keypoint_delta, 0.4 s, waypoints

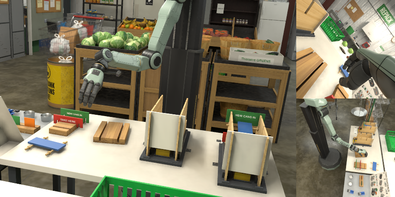R -234 476 1444, -24 93 -27, 1 -28 -96, 31, tips 20 31 149, 27 81 150, 6 82 150, -16 82 146. Base. Camera 624, 2 29 96, 100 -7 0

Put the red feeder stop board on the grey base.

R396549516515497571510527567t500501500i500500500r500500500 B500500500
